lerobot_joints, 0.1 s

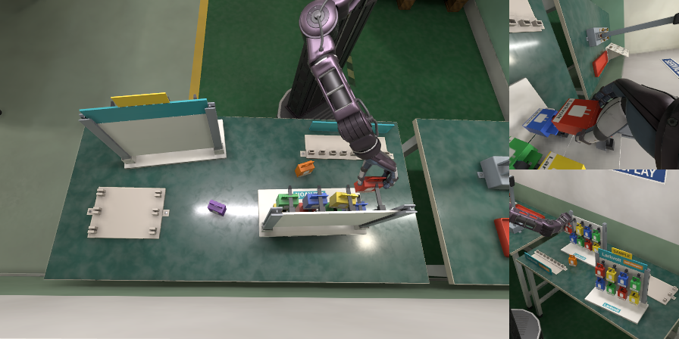R joints 2 60 -7 73 -78 38 76, 479 -473 237, 51 -31 -80, 55 84 2, 49, tips 13 1 105, 18 62 105, 3 63 105, -10 62 102, -23 58 92. Torso joints 823. Base. Camera 438 -897 920, -25 23 -94, 59 80 4
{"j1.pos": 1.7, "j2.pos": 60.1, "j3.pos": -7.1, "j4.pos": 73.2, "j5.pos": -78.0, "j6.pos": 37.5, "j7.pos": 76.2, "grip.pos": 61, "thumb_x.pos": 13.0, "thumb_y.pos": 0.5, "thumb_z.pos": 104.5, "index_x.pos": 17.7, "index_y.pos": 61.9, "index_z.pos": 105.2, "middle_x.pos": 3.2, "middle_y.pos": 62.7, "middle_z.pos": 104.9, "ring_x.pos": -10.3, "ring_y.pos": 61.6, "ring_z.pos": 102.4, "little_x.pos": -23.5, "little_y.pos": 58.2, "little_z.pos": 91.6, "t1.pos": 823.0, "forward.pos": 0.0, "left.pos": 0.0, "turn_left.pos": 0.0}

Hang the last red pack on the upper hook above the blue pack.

{"j1.pos": 6.1, "j2.pos": 59.0, "j3.pos": -8.9, "j4.pos": 69.2, "j5.pos": -78.5, "j6.pos": 39.8, "j7.pos": 74.6, "grip.pos": 42, "thumb_x.pos": 13.1, "thumb_y.pos": 8.0, "thumb_z.pos": 104.5, "index_x.pos": 17.4, "index_y.pos": 56.3, "index_z.pos": 104.2, "middle_x.pos": 3.2, "middle_y.pos": 61.7, "middle_z.pos": 104.6, "ring_x.pos": -10.3, "ring_y.pos": 61.9, "ring_z.pos": 102.3, "little_x.pos": -23.4, "little_y.pos": 58.0, "little_z.pos": 91.6, "t1.pos": 823.0, "forward.pos": 0.1, "left.pos": 0.1, "turn_left.pos": 0.0}
